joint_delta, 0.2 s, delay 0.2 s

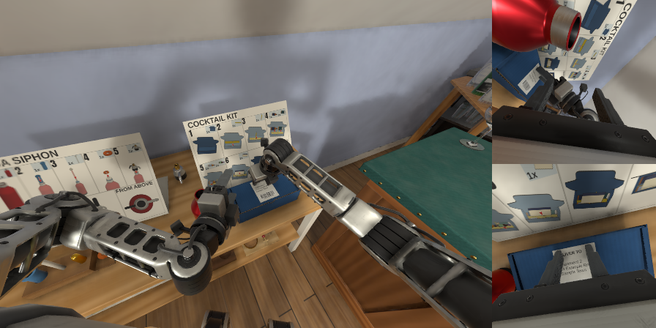R joints 43 9 -54 82 -148 83 21, 508 -2 86, 30 17 -94, 51 -86 0, 40. L joints 45 38 -100 137 -39 -96 7, 376 81 215, 97 -10 -23, 24 11 97, 70. Torso joints 454. Base. Camera 119 9 569, 69 8 -72, 11 -99 0

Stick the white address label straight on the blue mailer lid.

R500500499498501499500501 L501500502498502502501500 B500500500
